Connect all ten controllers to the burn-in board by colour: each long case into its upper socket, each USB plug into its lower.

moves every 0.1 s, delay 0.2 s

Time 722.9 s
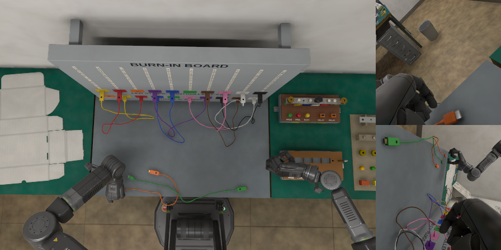C582 R592782253466559574409500458016t517525606i517569608m507544574r490540566l479539560e652729160 L427816216500600500518500598017t517475606i517431608m506457574r490461564l478460559e393729191

L502494499
Lr500500501
hold
hold
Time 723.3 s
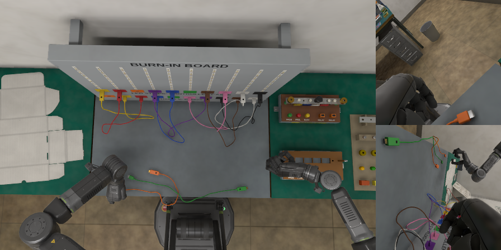C582 R592782253466559574409500458016t517525606i517569608m507544574r490540566l479539560e652729160 L430810216500600500518500598017t517476606i517431608m506457574r490460565l479461560e392727191

L500500500t501500501i500499502
Lt501505509i498492511
Lt501518517i498479517
Lt501528515i499472513
Lt498529507i500478505
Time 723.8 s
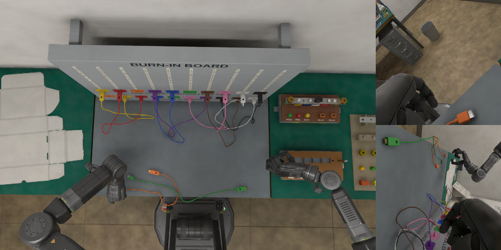C582 R592782253466559574409500458016t517525606i517569608m507544574r490540566l479539560e652729160 L430810216500600500518500598023t518479612i515425616m506457574r490460566l479461560e392727191

Li501489500
Li500494499
Lt499503499
hold
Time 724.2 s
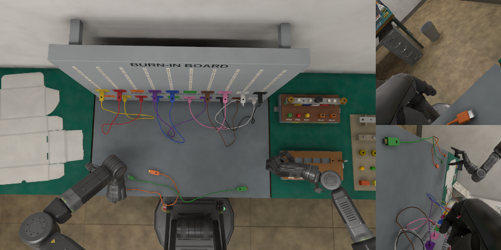C582 R592782253466559574409500458016t517525606i517569608m507544574r490540566l479539560e652729160 L430810216500600500518500598068t516510624i515397625m506457574r490460566l479461560e392727191

hold
L511499500t499495501i500506501
L524499500t499489501i500513501
L538499499t500485501i500516501
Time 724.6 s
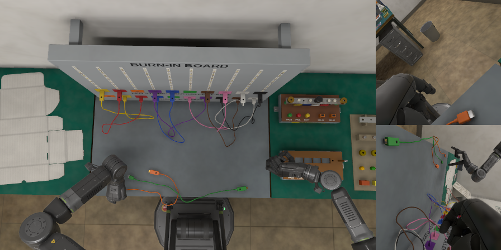C582 R592782253466559574409500458016t517525606i517569608m507544574r490540566l479539560e652729160 L430810216500600500518500598071t516512623i515395624m506457574r490460566l479461560e392727191

L545498499t500487500i500514500
L553498499t500488500i500514500
L557498500t500487500i500513500e529514530
L560498499t500487500i500513500
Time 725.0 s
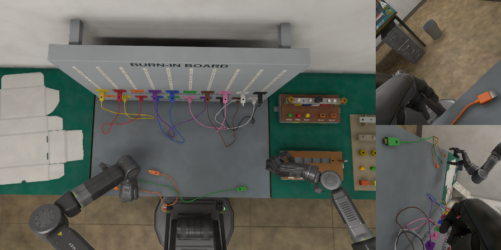C582 R592782253466559574409500458016t517525606i517569608m507544574r490540566l479539560e652729160 L445809215500600500518500598045t515495624i515414625m506457574r490460566l479461560e397730197

L561498499t500489500i500510500
L561498498500499498500t500491500i500504500
L559498499499498495500t500501500i500500501
L559498499499497490500t500497499i500506499r500500499l500500499
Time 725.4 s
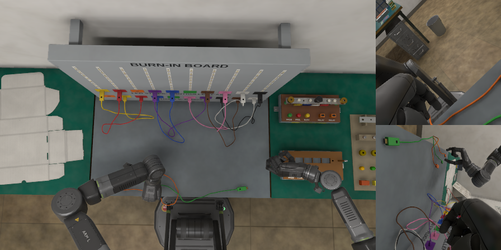C582 R592782253466559574409500458016t517525606i517569608m507544574r490540566l479539560e652729160 L469809215500600500518500598023t515481624i515429625m506457574r490460566l479461560e409737209

L558498499498496486500t500499500i500502500r500499500e526513511
L557499498498494482500t500496499i500504499e522513506
L557499499498494480500t501490498i501509498m500500498r500500498l500499498
L555498499498493480500t500501500i500499500m500500501r500501500l500500501
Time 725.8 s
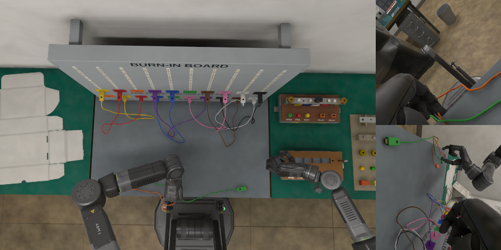C582 R592782253466559573409500458016t517525606i517569608m507544574r490540566l479539560e652729160 L493808215513599498514500599019t515478624i515432625m506457574r490460566l479461559e422743216

L554498499499493479500t500495499i500505499m500499500r500500499l501500500
L551498499499493479500t499503501i499495501m500499501r500500501l500500501
L551499499500494479500
L551499499500493479500m500500501e517519494
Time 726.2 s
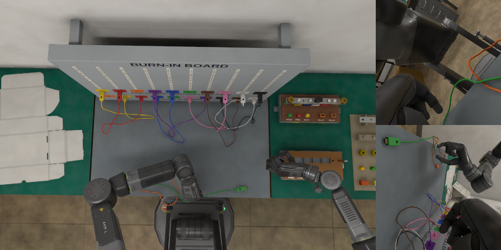C582 R592782253466559573409500458016t517525606i517569608m507544574r490540566l479539560e652729160 L516808215539592498504500600012t515473623i516436624m506457574r490460565l479461559e430749216

L553498498501493479500
L554498499501493480500
L553498499501494482500
L550501498501495484500
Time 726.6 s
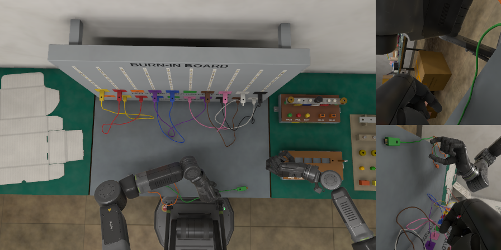C582 R592782253466559573409500458016t517525606i517569608m507544574r490540566l479539560e652729160 L538807215563578503495500600016t515475624i515432625m506456574r490460566l478461559e437757213

L544504498502496486500
L535510499502496490500
L526515499501497492500
L514518499e514508493
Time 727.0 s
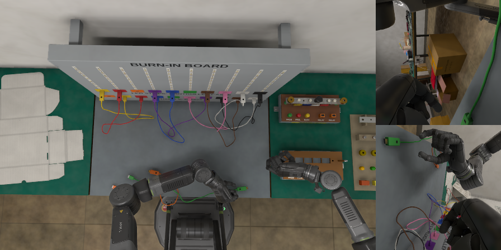C582 R592782253466559574409500458016t517525606i517569608m507544574r490540566l479539560e652729160 L557807215577564508489500599017t515475624i515432625m506456574r490460566l478461559e448765210

L505517500501499497500
L500511500
hold
hold
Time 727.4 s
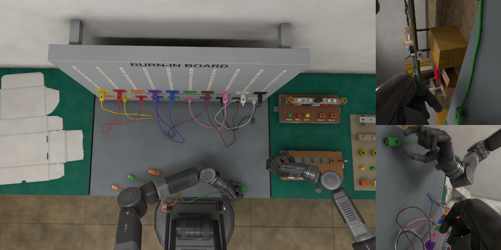C582 R592782253466559574409500458016t517525606i517569608m507544574r490540566l479539560e652729161 L563814215580559511487500599017t515476624i515432625m506456574r490460566l478461559e454769206

hold
L499506500500502500500t500496500i500504500
L499512501
L499514501499502500500t500496500i500504500
L499512500t500496500i500504500
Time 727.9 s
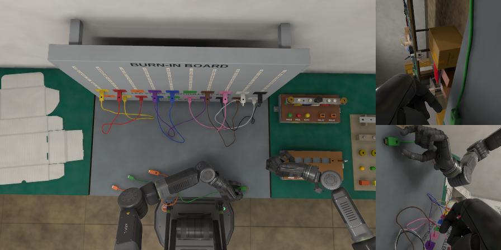C582 R592782253466559574409500458016t517525606i517569608m507544574r490540566l479539560e652729161 L563816215580559510488500599014t515474624i515433625m506456574r490460566l478461559e454770206

Li500504500
L499502499t500497500i500504500
L499500500t501496500i501505500
Li501505500
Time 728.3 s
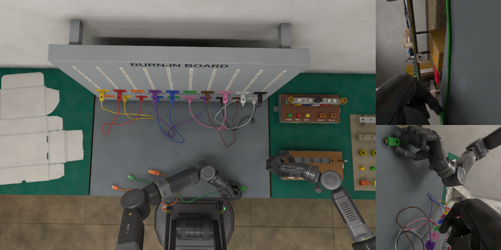C582 R592782253466559574409500458016t517525606i517569608m507544574r490540566l479539560e652729161 L563820215580559508489501599008t514470624i515437625m506456574r490460566l478461559e456771204

Li501504499
Lt501493498i501508497m500500497r500500498l501500498
Lt501488496i502513495r500500497
Lm500500497l501500497
Lt501487496i502513496m500500497r500500497
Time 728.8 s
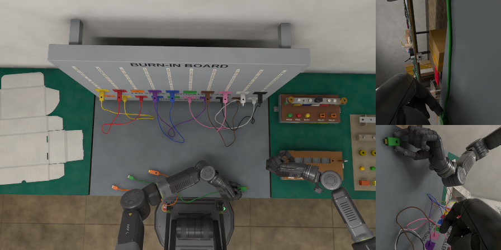C582 R592782253466559574409500458016t517525606i517569608m507544574r490540566l479539560e652729161 L563820215581559508489501599006t515468624i515439626m506456574r490460565l479461559e456771204

Lm500500497r500500497l501500498
Lm500500497r500500497l500500498
L499497500t503480493i504521492m500500497r500500497l500500498
L499491500t504469487i506531485m500500497l500500498
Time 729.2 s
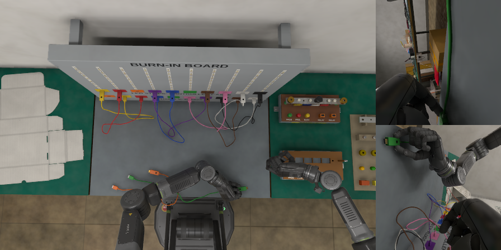C582 R592782253466559574409500458016t517525606i517569608m507544574r490540566l479539560e652729160 L563820215581559508489501599005t514467624i515440625m507456570r490460561l479461556e456771204

L499483501t504471488i505528486m500500497r500499498l500499498
L499476502501499500500t503479493i502520492m500500497r500499498l500499498
L497471504500498500500t503485495i501514495m500500497l500499498
L495468508500495500500r499499498e486489510
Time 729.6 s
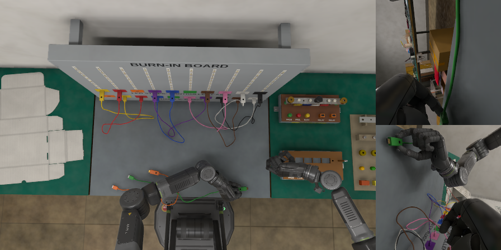C582 R592782253466559574409500458016t517525606i517569608m507544574r490540566l479539560e652729161 L563817215580559509489500599004t514467624i516441625m507456566r491460559l479460553e455770205

L491466515500492500500m500499498l500499499
L487467522500489500500r499499499
L484468530500486499500
L481470536500484499500r500498500
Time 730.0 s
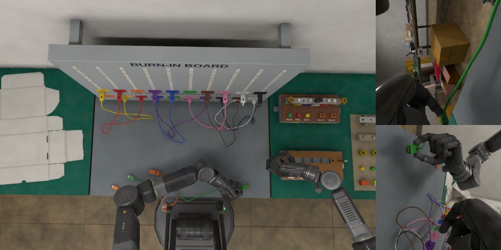C582 R592782253466559574409500458016t517525606i517569608m507544574r490540566l479539560e652729161 L561805218579559514483500598005t514468624i516440625m507456563r490459556l478459551e450766209

L479471539500482499500
L478472540500480500500e475485505
L479473538500479500500
L480473538500479500500
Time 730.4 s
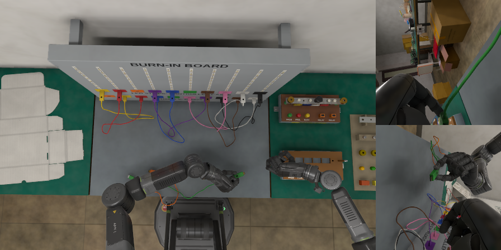C582 R592782253466559574409500458016t517525606i517569608m507544574r490540566l479539560e652729161 L554794232575559530462500593005t514467624i516440625m507455562r490457556l478459551e441762210

L481474536500479499500
L481475536500479499500
L480476535500479500500
L479477535500479500500
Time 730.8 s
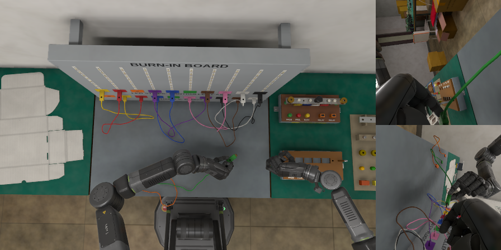C582 R592782253466559574409500458016t517525606i517569608m507544574r490540566l479539560e652729160 L545782250562559552435501576005t514467624i516440625m507455562r490457556l478459551e431755212

L477479534500479500500
L474480534501479499500
L469483534501479500500
L465486534500479500500
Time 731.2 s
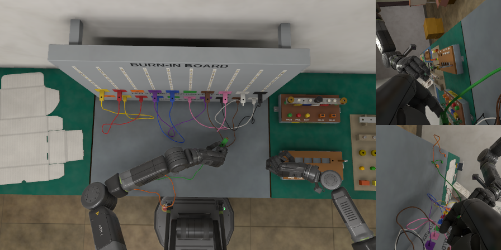C582 R592782253466559574409500458016t517525606i517569608m507544574r490540566l479539560e652729160 L538775263547559566418501558005t514467624i516440625m507455562r490457556l478459551e427752213

L462490534500479500500
L461493533500480500500
L462496533500482500500t503485495
L467500533500484500500
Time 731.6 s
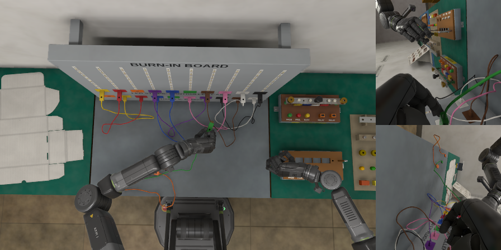C582 R592782253466559574409500458016t517525606i517569608m507544574r490540566l479539560e652729160 L524769277527559576406501533005t514467624i516440625m507455562r490457556l478459551e423751211

L474506532501487500500
L481510530501490500500
L489512526500493500500
L494513523500494500500
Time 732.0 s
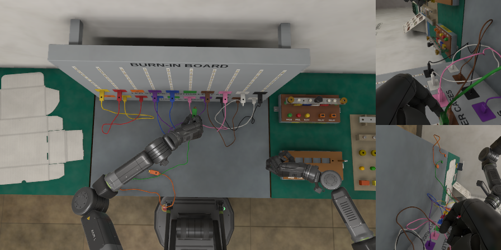C582 R592782253466559574409500458016t517525606i517569608m507544574r490540566l479539560e652729160 L510769290510559580401501511005t515468624i516440625m507455562r490457556l478459551e421751210

L498513518
L498511514
L499507509
hold
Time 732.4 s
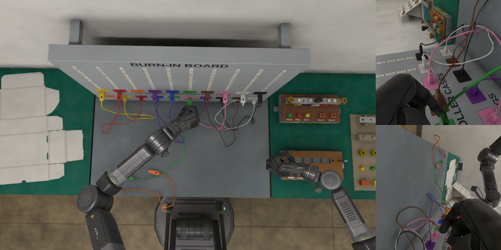C582 R592782253466559573409500458016t517525606i517569608m507544574r490540566l479539560e652729160 L507775299503559581400501503005t515468624i516440625m507455562r490457556l478459551e425752211

hold
hold
hold
hold
hold
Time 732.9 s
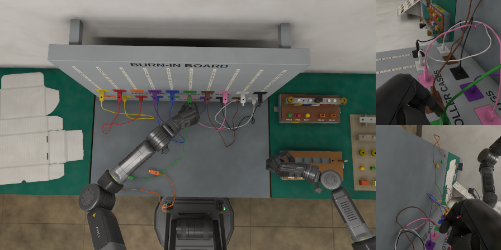C582 R592782253466559573409500458016t517525606i517569608m507544574r490540566l479539560e652729160 L507777302503559581400500503005t515468624i516440625m507455562r490457556l478459551e426752212

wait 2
L499498501
L499498504
L500498506499500500500
L500499505
L500499504
L499499504
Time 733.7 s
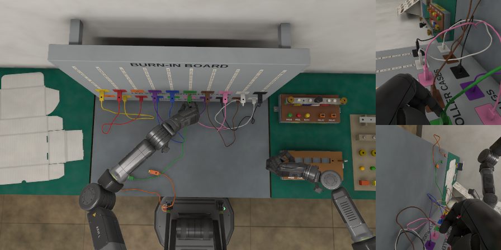C582 R592782253466559573409500458016t517525606i517569608m507544574r490540566l479539560e652729160 L507777303503559581400500503005t515468624i516440625m507455562r490457556l478459551e427751213

L499498504500501503500
L499499503500501506500
L500499502500502509500
L499500502500502509500
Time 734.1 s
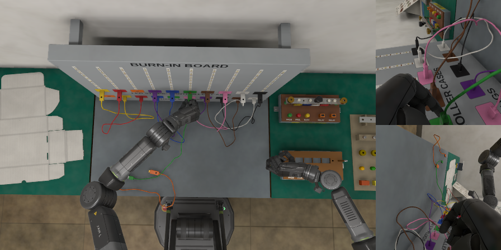C582 R592782253466559573409500458016t517525606i517569608m507544574r490540566l479539560e652729160 L508777305503560580400499504005t515468624i516440625m507455562r490457556l478459551e428750214

L498499503500502501500t501481494i503518493
L497499503500501493500t501478492i504521491
L496499504500501494500t501475490i505524489
L498499504500500500500t501472488i505527487
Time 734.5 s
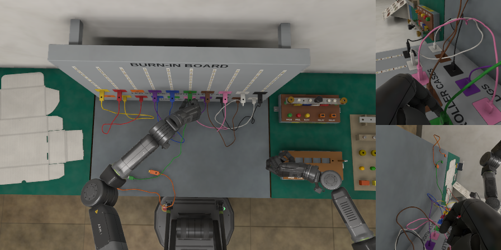C582 R592782253466559574409500458016t517525606i517569608m507544574r490540566l479539560e652729160 L508777306499560580401490507005t516468624i516440625m507455562r490457556l478459551e429748217

L499499503501500502500t502469486i506529485
Lt502468485i506531484
hold
L498499502500500500500
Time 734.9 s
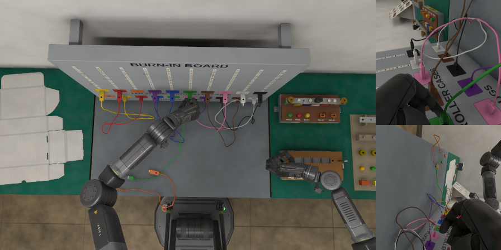C582 R592782253466559574409500458016t517525606i517569608m507544574r490540566l479539560e652729160 L507776306502560580400494507004t516467624i516441625m507455562r490457556l478459551e429748216

hold
hold
L499497504495500500500
L499496505491500500500
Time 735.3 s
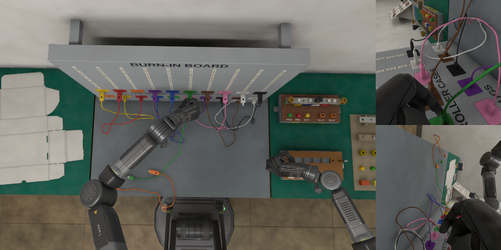C582 R592782253466559574409500458016t517525606i517569608m507544574r490540566l479539560e652729160 L507776306502560580400493507004t516467624i516441625m507455562r490457556l478459551e429748216

L499497505497500500500
L499503504507500500500
L498506504513500500500
L498506504513500499500
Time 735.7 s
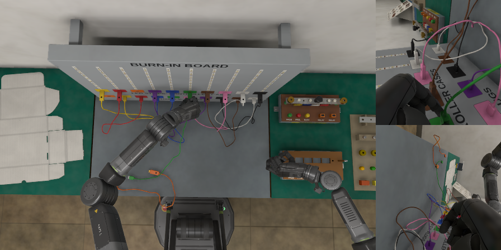C582 R592782253466559574409500458016t517525606i517569608m507544574r490540566l479539560e652729160 L508776307502564577401494508004t517467624i516441625m507455562r490457556l478459551e430746218

L498501505504500499500
L498497507495500500500
L499496507493500500500
hold
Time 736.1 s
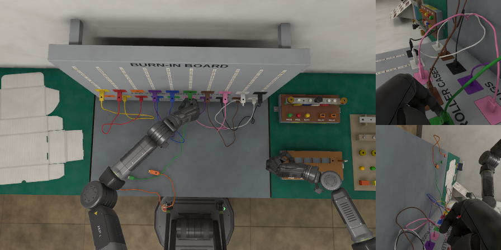C582 R592782253466559574409500458016t517525606i517569608m507544574r490540566l479539560e652729160 L507777307503556583400494507004t517467624i516441625m507455562r490457556l478459551e429750215

hold
L498500504
hold
L498500503500499499500
L499500500500497496500
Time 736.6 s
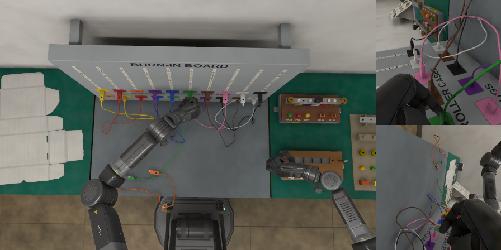C582 R592782253466559574409500458016t517525606i517569608m507544574r490540566l479539560e652729160 L508776308503560580401494508004t517467624i516441625m507455562r490457556l478459551e429747217

L499499497500496493500
L499499498500497494500
L499499500t501473489i505527487r500500499
Lt500481493i503520492l500499499
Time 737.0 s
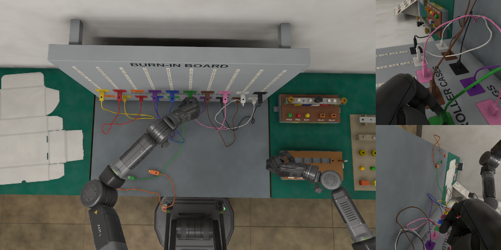C582 R592782253466559573409500458016t517525606i517569608m507544574r490540566l479539560e652729160 L508777307503560580400499504004t515467624i516441625m507455562r490457556l478459551e429749216

Lt500484495i503517494
Lt501480493i504520492
Lt502476491i504524490
Ll500500501
Lt500489497i501511496l500500501
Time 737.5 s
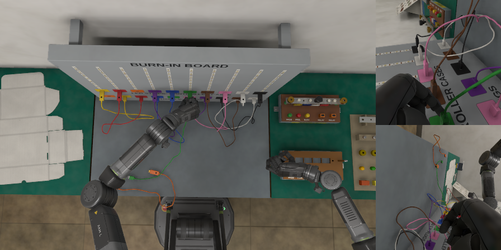C582 R592782253466559574409500458016t517525606i517569608m507544574r490540566l479539560e652729160 L508776307503560580400501504005t515467624i517440626m507455562r490457555l478458550e429749215

Lt500501500i501500500l500500499
Lt500501500i501499500l500500499
Lt500502500i501498500
Lt500502500i501498500
Lt500504500i500496500
Lt500506500i499493500m500501505r500502504l500500503
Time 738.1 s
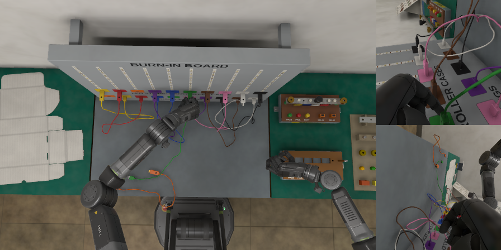C582 R592782253466559573409500458016t517525606i517569608m507544574r490540566l479539560e652729160 L508776307503560580400501504008t515470624i517438626m507455562r490457555l477458550e429749215

Lt500504500i498495500m500502507r500501504l501502504
Lm500502508r500502507l501503506
Lm500500506r500501504l502503504
L498496493m499500505l501501504
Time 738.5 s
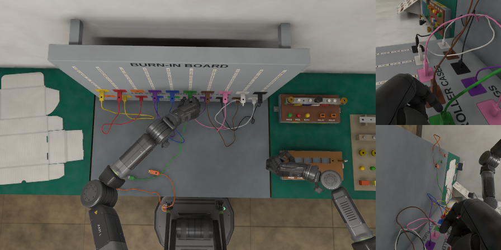C582 R592782253466559573409500458016t517525606i517569608m507544574r490540566l479539560e652729160 L508776308503560580400501504016t515475624i516432626m507457568r490458559l478459553e429749215

L496492485m500500502r500500502l501500504
L493488477499498501500m500500502r500500502
L491486473498496503500r500500502
L488486470496493504500r500500502
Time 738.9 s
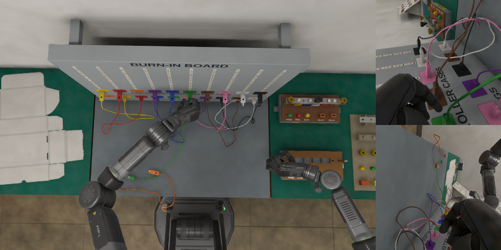C582 R592782253466559573409500458016t517525606i517569608m507544574r490540566l479539560e652729160 L507775304503560580400500504016t515475624i515431626m506457573r490459563l479461559e427750214

L486488470494491506500
L483491472493490506500
L483494476494492505500
L486498483496495503500
